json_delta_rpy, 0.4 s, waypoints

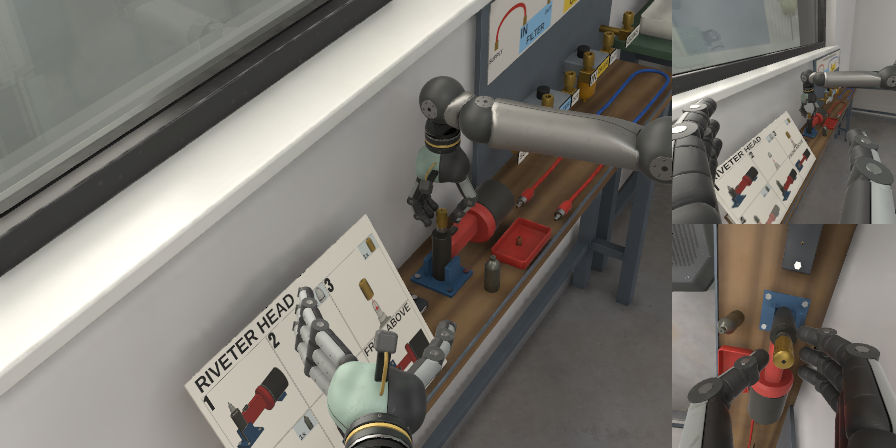R 600 -261 153, 0 0 -100, 100 8 0, 30, tips 0 -24 145, 23 22 147, 0 23 147, -23 21 146. L 465 334 484, 41 -91 -7, -90 -39 -21, 126, tips 0 76 145, 23 -74 147, 0 -74 147, -23 -74 147. Base. Camera 190 906 1127, 37 -69 -62, -91 -42 -8

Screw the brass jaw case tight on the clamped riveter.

{"right": {"position": {"x": -0.2, "y": 0.1, "z": -0.2}, "grip": 0.13, "thumb": {"thumb_x": 0.0, "thumb_y": 6.3, "thumb_z": 0.0}, "index": {"index_x": 0.0, "index_y": -8.6, "index_z": 0.0}, "middle": {"middle_x": 0.0, "middle_y": -8.1, "middle_z": 0.0}, "ring": {"ring_x": 0.0, "ring_y": -8.3, "ring_z": 0.0}}, "left": {"position": {"x": 0.0, "y": -0.2, "z": 0.0}, "rotation": {"roll": 0.1, "pitch": 0.0, "yaw": 0.0}}, "base": {"forward": -0.2, "left": 0.1, "turn_left": 0.0}}
